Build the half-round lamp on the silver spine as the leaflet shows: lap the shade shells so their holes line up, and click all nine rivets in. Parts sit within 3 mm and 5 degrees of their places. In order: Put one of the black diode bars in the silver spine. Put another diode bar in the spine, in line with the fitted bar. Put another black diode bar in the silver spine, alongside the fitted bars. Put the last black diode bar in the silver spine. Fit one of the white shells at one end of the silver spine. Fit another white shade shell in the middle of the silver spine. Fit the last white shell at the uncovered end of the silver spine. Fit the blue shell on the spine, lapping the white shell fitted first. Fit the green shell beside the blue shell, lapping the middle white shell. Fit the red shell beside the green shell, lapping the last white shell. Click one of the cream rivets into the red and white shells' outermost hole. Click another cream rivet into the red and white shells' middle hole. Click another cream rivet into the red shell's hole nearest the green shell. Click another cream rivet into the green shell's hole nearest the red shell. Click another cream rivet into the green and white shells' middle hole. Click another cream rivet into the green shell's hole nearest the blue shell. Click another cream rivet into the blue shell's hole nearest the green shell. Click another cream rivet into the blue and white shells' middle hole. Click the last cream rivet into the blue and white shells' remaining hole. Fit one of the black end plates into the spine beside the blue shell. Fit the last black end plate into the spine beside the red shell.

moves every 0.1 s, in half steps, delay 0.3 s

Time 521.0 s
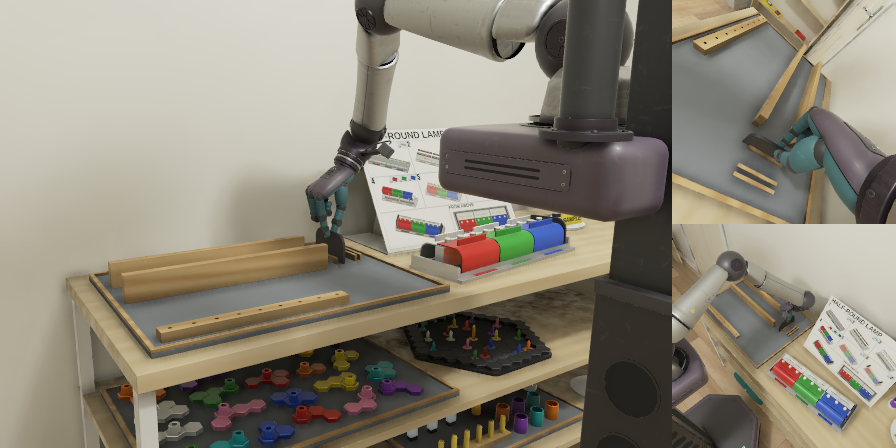C513 R498572565503600502416503446000t515538624i516553626m506544565r490541557l479540552e521465513

R626482455500492500500r500501499l500501499
R636494451500490500500
R639498449500490500500
R639498449500490500500
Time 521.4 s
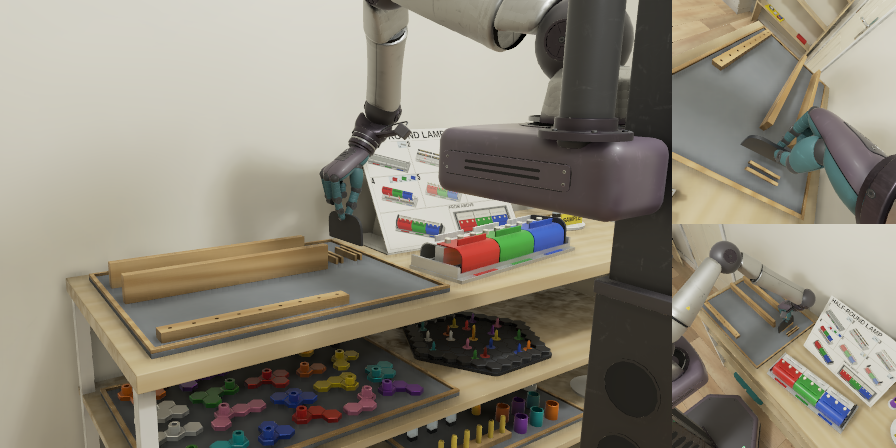C513 R510562560503600502417504444000t515538624i516553626m506545563r490542557l478541551e523453511

R637498449498492500500
R630498452498492500500
R613504459498492498500
R582516468
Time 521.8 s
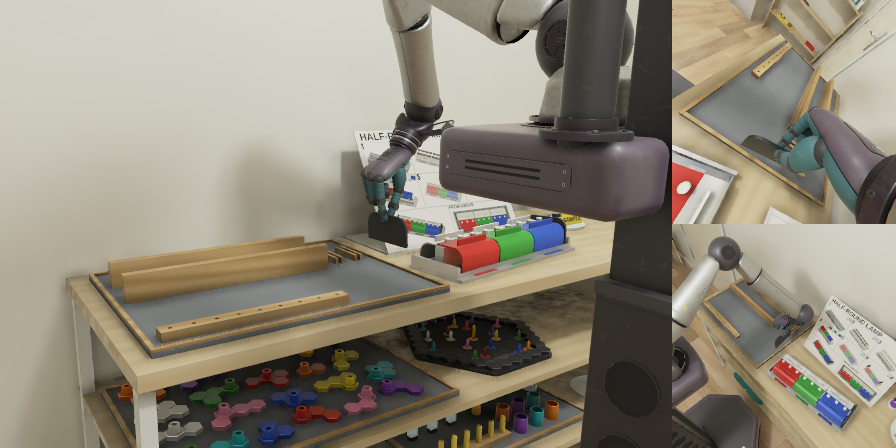C513 R532562552502600503420504440000t515538624i516553626m506545563r490543556l478542551e529448512

R551520479
R527516490
hold
hold
